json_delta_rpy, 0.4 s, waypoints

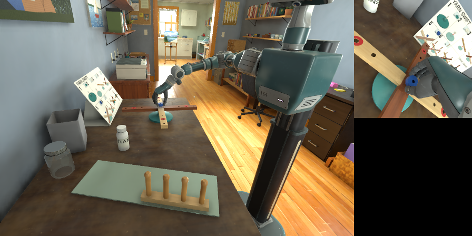R 373 -537 883, -1 -6 -100, 99 -14 0, 25, tips 16 30 126, 22 70 127, 3 70 128, -13 77 122, -27 79 110. Base. Camera 712 452 1318, -37 -81 -46, -91 40 3

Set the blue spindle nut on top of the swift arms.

{"arm": {"position": {"x": -0.3, "y": -0.3, "z": -0.5}, "rotation": {"roll": -0.1, "pitch": 0.2, "yaw": 0.1}, "grip": 0.58, "thumb": {"thumb_x": -5.2, "thumb_y": -26.0, "thumb_z": -3.8}, "index": {"index_x": 0.0, "index_y": 7.6, "index_z": 0.0}, "middle": {"middle_x": 0.0, "middle_y": 7.6, "middle_z": 0.1}, "little": {"little_x": 0.0, "little_y": 0.1, "little_z": 0.0}}}
